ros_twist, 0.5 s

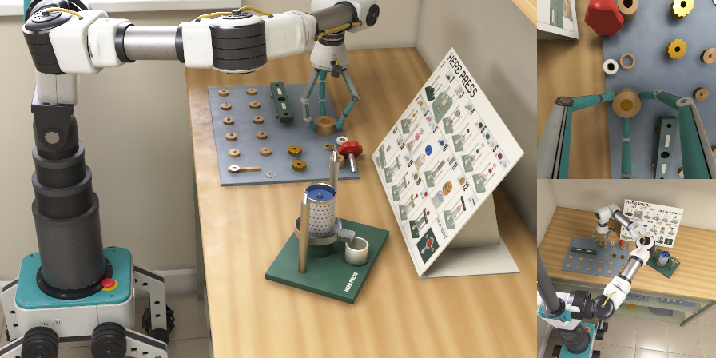R 628 -94 33, 0 0 -100, -87 50 0, 51, tips 0 -31 199, 27 16 199, -28 16 200. Base. Camera 272 -1814 1025, 11 83 -55, 99 -12 2

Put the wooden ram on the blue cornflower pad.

twist: {linear: {x: 0.000, y: 0.001, z: 0.025}, angular: {x: 0.00, y: 0.00, z: 0.00}}
gripper: {position: 0.032}
thumb: {thumb_x: 0.000, thumb_y: 0.024, thumb_z: -0.007}
index: {index_x: -0.031, index_y: -0.019, index_z: -0.010}
middle: {middle_x: 0.032, middle_y: -0.018, middle_z: -0.010}
cmd_vel: {linear: {x: 0.000, y: 0.000}, angular: {z: 0.000}}
